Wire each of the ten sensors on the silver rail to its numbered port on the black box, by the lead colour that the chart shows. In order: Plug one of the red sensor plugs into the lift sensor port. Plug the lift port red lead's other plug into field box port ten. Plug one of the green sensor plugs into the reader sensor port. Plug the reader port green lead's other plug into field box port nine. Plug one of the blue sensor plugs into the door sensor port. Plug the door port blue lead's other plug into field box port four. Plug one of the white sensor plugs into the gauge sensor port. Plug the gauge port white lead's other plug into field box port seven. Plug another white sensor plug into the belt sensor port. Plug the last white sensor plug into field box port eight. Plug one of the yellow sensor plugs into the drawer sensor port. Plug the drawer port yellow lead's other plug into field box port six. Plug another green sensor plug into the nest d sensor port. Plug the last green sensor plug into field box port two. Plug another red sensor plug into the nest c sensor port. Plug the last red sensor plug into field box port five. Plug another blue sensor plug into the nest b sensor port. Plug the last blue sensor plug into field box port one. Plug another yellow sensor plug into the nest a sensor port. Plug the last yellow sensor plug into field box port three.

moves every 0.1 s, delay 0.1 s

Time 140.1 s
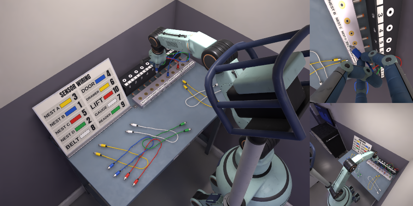C554 R500769508496596528496472596015t500528601i507504643m490505644e558681430

R464500533528499501500
R467509530528499501500
R476519520524498501500
R488526509517498501500
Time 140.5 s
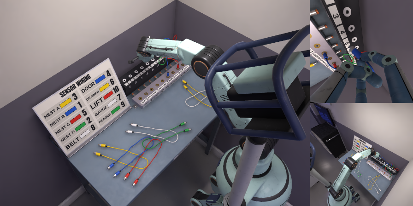C554 R484767523494577563495437577015t500528601i507503643m490505644e549688430

R496525503509499501500
R499520501
R501512501
R501504500
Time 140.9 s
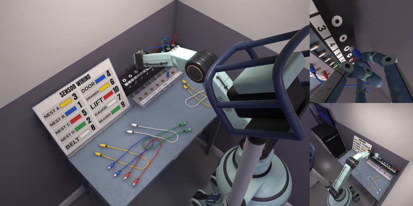C554 R481777526492567574495426567015t500528601i507503643m490505644e545694431

R501501500501500500500
hold
hold
R500500500
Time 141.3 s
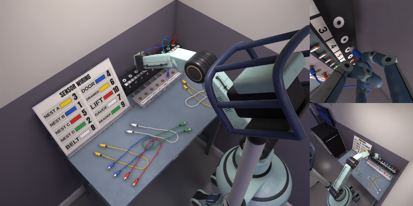C554 R481778526492566575495425566015t500528601i507503643m490505644e545694431

hold
hold
hold
R500503500501500500500
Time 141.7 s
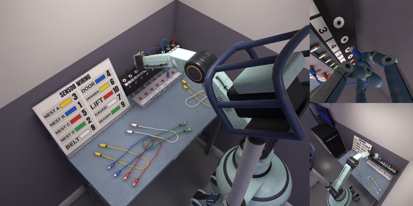C554 R481778526492566575495425566015t500528601i507503643m490505644e545694431

R499506499502500500500
R499508499503500500500
R499508499503500500500
R499507499503500500500
